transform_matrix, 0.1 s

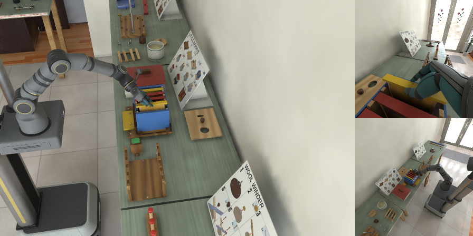R 633 15 198, 69 0 -73, 0 -100 0, 8, tips 13 25 104, 13 53 105, 5 37 54. Base. Camera 552 -1316 1350, 12 72 -69, 99 -16 0
matrix: 0.726 -0.005 0.688 0.633 -0.005 -1.000 -0.002 0.015 0.688 -0.002 -0.726 0.198; gripper: 0.008; thumb: 0.013 0.025 0.104; index: 0.013 0.053 0.105; middle: 0.005 0.037 0.054
base: 0.000 0.000 0.000

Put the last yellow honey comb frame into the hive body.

matrix: 0.726 -0.004 0.688 0.633 -0.005 -1.000 -0.001 0.015 0.688 -0.002 -0.726 0.173; gripper: 0.000; thumb: 0.014 0.033 0.102; index: 0.014 0.046 0.104; middle: 0.005 0.037 0.055
